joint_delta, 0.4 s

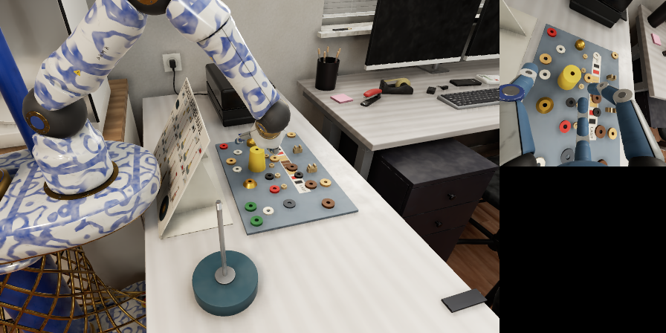R joints 27 41 17 109 56 46 -45, 535 82 144, 18 72 -67, 97 -24 0, 60, tips 0 -80 146, 15 9 147, -15 9 147. Torso joints 577. Base. Camera 284 -670 607, 21 79 -57, 96 -27 -1

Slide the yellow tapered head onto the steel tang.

R476545516491517453474499t500500500i500500500m500500500 B500500500
